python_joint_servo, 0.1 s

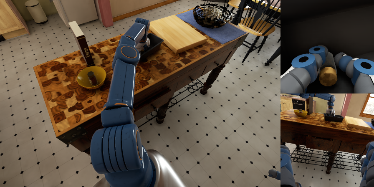R joints 30 43 10 100 49 77 -58, 452 -129 187, -3 99 -13, 99 5 10, 115, tips 0 -72 116, 15 70 117, -15 70 117. L joints -120 -70 -121 27 -74 71 146, 470 700 40, 13 17 -98, 99 2 13, 14, tips 0 22 116, 15 -8 120, -16 -20 118. Torso joints 207. Camera 21 60 668, 32 48 -82, 83 -56 0
right.servo_j([0.530, 0.746, 0.181, 1.752, 0.862, 1.351, -1.010])
right.gripper.move(0.115)
right.move_thumb(0.000, -0.072, 0.116)
right.move_index(0.015, 0.070, 0.117)
right.move_middle(-0.015, 0.070, 0.117)
left.servo_j([-2.097, -1.225, -2.107, 0.463, -1.288, 1.242, 2.539])
left.gripper.move(0.014)
left.move_thumb(0.000, 0.022, 0.116)
left.move_index(0.015, -0.008, 0.120)
left.move_middle(-0.016, -0.020, 0.118)
torso.move(0.207)

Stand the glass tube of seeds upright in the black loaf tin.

left.servo_j([-2.097, -1.226, -2.107, 0.463, -1.289, 1.241, 2.539])
left.gripper.move(0.018)
left.move_thumb(0.000, 0.024, 0.116)
left.move_index(0.015, -0.011, 0.117)
left.move_middle(-0.016, -0.022, 0.118)
